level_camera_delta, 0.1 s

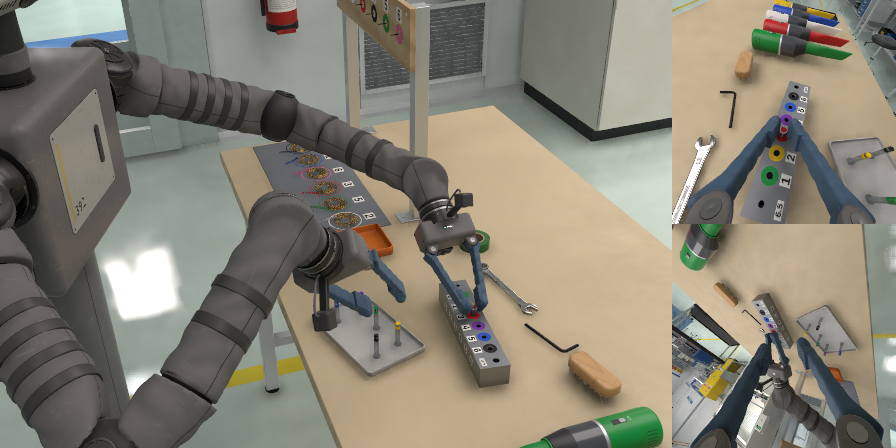R 33 706 949, 49 76 43, -86 50 9, 41. L 198 847 1110, 27 56 -79, -94 -1 -33, 11. Camera 910, -2 52 85, 100 4 0

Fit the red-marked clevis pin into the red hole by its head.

R500500500 L500501500500500500525
